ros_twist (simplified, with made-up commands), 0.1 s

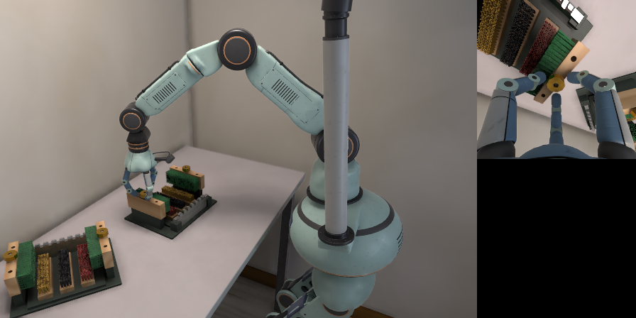R 498 231 127, 0 -1 -100, -1 100 -1, 40, tips 0 -28 147, 24 14 146, -24 14 146. Base. Camera -184 966 714, 39 -81 -44, -90 -44 2

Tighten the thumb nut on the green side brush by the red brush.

twist: {linear: {x: 0.000, y: 0.000, z: 0.000}, angular: {x: -0.03, y: 0.04, z: 2.08}}
gripper: {position: 0.040}
thumb: {thumb_x: 0.000, thumb_y: 0.000, thumb_z: 0.000}
index: {index_x: 0.000, index_y: 0.000, index_z: 0.000}
middle: {middle_x: 0.000, middle_y: 0.000, middle_z: 0.000}
cmd_vel: {linear: {x: 0.000, y: 0.000}, angular: {z: 0.00}}
